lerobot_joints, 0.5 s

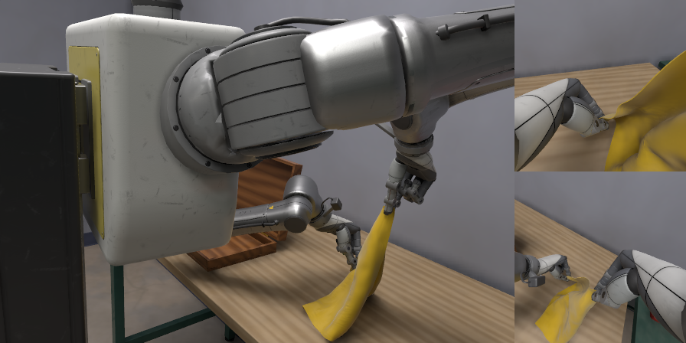R joints 99 53 -94 114 -107 55 -94, 531 -39 266, -18 17 -97, 98 14 -16, 0, tips 17 42 135, 18 56 136, 7 48 68, -11 47 60. L joints 14 21 -38 114 4 -70 76, 586 81 66, 11 -49 -87, -96 -27 2, 0, tips 17 -41 135, 18 -56 136, 7 -48 68, -11 -47 60. Torso joints 842. Base. Camera -127 -562 534, 51 82 -26, 85 -52 7
{"right_j1.pos": 98.9, "right_j2.pos": 53.2, "right_j3.pos": -94.2, "right_j4.pos": 114.0, "right_j5.pos": -107.3, "right_j6.pos": 54.6, "right_j7.pos": -93.6, "right_grip.pos": 0, "right_thumb_x.pos": 17.0, "right_thumb_y.pos": 41.6, "right_thumb_z.pos": 135.0, "right_index_x.pos": 18.4, "right_index_y.pos": 56.1, "right_index_z.pos": 135.9, "right_middle_x.pos": 6.7, "right_middle_y.pos": 48.4, "right_middle_z.pos": 67.8, "right_ring_x.pos": -10.8, "right_ring_y.pos": 47.0, "right_ring_z.pos": 60.3, "left_j1.pos": 13.8, "left_j2.pos": 21.1, "left_j3.pos": -38.0, "left_j4.pos": 113.8, "left_j5.pos": 3.7, "left_j6.pos": -69.9, "left_j7.pos": 75.7, "left_grip.pos": 0, "left_thumb_x.pos": 16.9, "left_thumb_y.pos": -41.0, "left_thumb_z.pos": 135.1, "left_index_x.pos": 18.1, "left_index_y.pos": -55.8, "left_index_z.pos": 135.7, "left_middle_x.pos": 6.9, "left_middle_y.pos": -48.4, "left_middle_z.pos": 67.8, "left_ring_x.pos": -10.7, "left_ring_y.pos": -47.1, "left_ring_z.pos": 60.1, "t1.pos": 842.3, "forward.pos": 0.0, "left.pos": 0.0, "turn_left.pos": 0.0}

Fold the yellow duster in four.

{"right_j1.pos": 103.0, "right_j2.pos": 50.9, "right_j3.pos": -94.4, "right_j4.pos": 119.2, "right_j5.pos": -109.8, "right_j6.pos": 63.6, "right_j7.pos": -81.1, "right_grip.pos": 0, "right_thumb_x.pos": 21.8, "right_thumb_y.pos": 76.7, "right_thumb_z.pos": 117.4, "right_index_x.pos": 25.4, "right_index_y.pos": 22.1, "right_index_z.pos": 116.9, "right_middle_x.pos": 6.7, "right_middle_y.pos": 48.4, "right_middle_z.pos": 67.7, "right_ring_x.pos": -10.8, "right_ring_y.pos": 47.1, "right_ring_z.pos": 60.3, "left_j1.pos": 22.2, "left_j2.pos": 33.5, "left_j3.pos": -38.5, "left_j4.pos": 121.1, "left_j5.pos": 19.8, "left_j6.pos": -72.7, "left_j7.pos": 62.6, "left_grip.pos": 0, "left_thumb_x.pos": 21.9, "left_thumb_y.pos": -76.0, "left_thumb_z.pos": 118.1, "left_index_x.pos": 24.5, "left_index_y.pos": -22.8, "left_index_z.pos": 117.8, "left_middle_x.pos": 6.9, "left_middle_y.pos": -47.6, "left_middle_z.pos": 68.3, "left_ring_x.pos": -10.7, "left_ring_y.pos": -46.5, "left_ring_z.pos": 60.4, "t1.pos": 841.8, "forward.pos": 0.0, "left.pos": 0.2, "turn_left.pos": 0.0}
